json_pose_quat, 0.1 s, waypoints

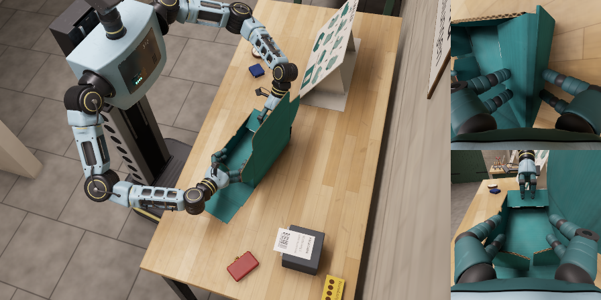R 495 -88 896, 12 97 -22, 99 -13 -1, 70, tips 19 -43 129, 19 43 129, -19 43 129, -19 -43 130. L 529 121 850, -6 -51 -86, 10 86 -51, 41, tips 19 29 114, 19 -28 114, -19 -28 114, -19 29 114. Base. Camera 931 -696 2119, -33 43 -84, 87 47 -10
{"right": {"position": [0.495, -0.088, 0.896], "rotation": [0.416, -0.588, -0.513, -0.468], "gripper": 0.070, "thumb": [0.019, -0.043, 0.129], "index": [0.019, 0.043, 0.129], "middle": [-0.019, 0.043, 0.129], "ring": [-0.019, -0.043, 0.130]}, "left": {"position": [0.529, 0.121, 0.850], "rotation": [0.017, -0.055, -0.963, 0.263], "gripper": 0.041, "thumb": [0.019, 0.029, 0.114], "index": [0.019, -0.028, 0.114], "middle": [-0.019, -0.028, 0.114], "ring": [-0.019, 0.029, 0.114]}, "base": [0.000, 0.000, 0.000]}

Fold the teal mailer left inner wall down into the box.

{"right": {"position": [0.496, -0.089, 0.889], "rotation": [0.420, -0.584, -0.513, -0.468], "middle": [-0.019, 0.045, 0.129], "ring": [-0.019, -0.040, 0.130]}, "left": {"position": [0.530, 0.122, 0.824], "rotation": [0.011, -0.057, -0.984, 0.167], "gripper": 0.035, "thumb": [0.019, 0.026, 0.113], "index": [0.019, -0.024, 0.112], "middle": [-0.019, -0.024, 0.112], "ring": [-0.019, 0.024, 0.112]}, "base": [0.000, 0.000, 0.001]}
